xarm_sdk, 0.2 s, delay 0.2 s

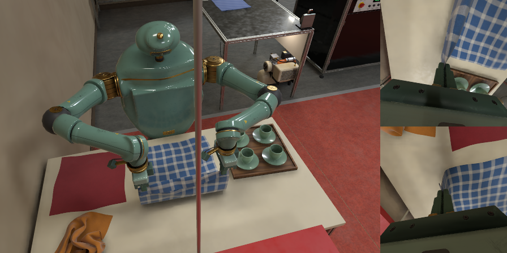R 539 -152 954, 1 0 -100, -100 2 -1, 3. L 544 147 955, -1 0 -100, -100 -1 1, 3. Base. Camera 1114 -101 1774, -71 16 -69, 24 97 -2
right.set_servo_cartesian([539.4, -151.8, 953.5, -179.7, 0.2, -90.9])
right.set_gripper_position(20)
left.set_servo_cartesian([543.6, 146.9, 955.2, 179.3, -0.2, -89.5])
left.set_gripper_position(24)
base.move(0.0, 0.0, 0.0)

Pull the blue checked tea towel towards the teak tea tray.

right.set_servo_cartesian([539.5, -151.7, 953.3, -179.7, 0.2, -90.8])
right.set_gripper_position(0)
left.set_servo_cartesian([543.8, 146.9, 955.1, 179.3, -0.2, -89.5])
left.set_gripper_position(46)
base.move(-0.7, 0.0, 0.0)
